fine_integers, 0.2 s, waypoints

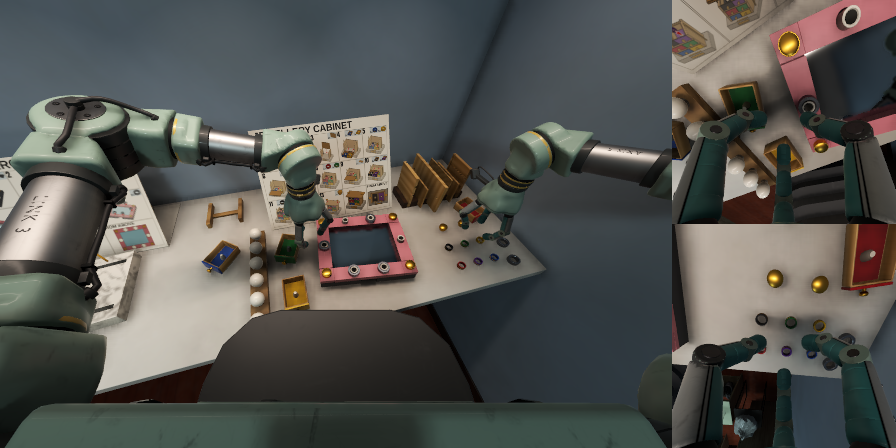R 489 -391 903, 1 0 -100, -16 -99 0, 46, tips 0 -31 146, 27 16 147, -27 15 146. L 466 70 903, 0 -1 -100, 26 -97 1, 44, tips 0 30 146, 26 -15 147, -26 -15 147. Base. Head 0 50. Camera 103 -2 1379, 64 0 -77, 0 -100 0
48926,-39131,90330,31315,-2487,82,4630,0,-3127,14639,2713,1570,14667,-2672,1540,14619,46578,7031,90329,31091,4077,-36,4400,0,2951,14634,2625,-1526,14679,-2590,-1536,14681,0,0,0,-14,8725

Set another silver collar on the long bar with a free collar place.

46884,-46337,90064,31429,393,-3,4682,0,-3135,14637,2697,1554,14631,-2652,1520,14620,46575,7055,90329,31092,4078,-36,4406,0,2959,14632,2661,-1556,14683,-2633,-1539,14688,2,-6,2,-40,8722
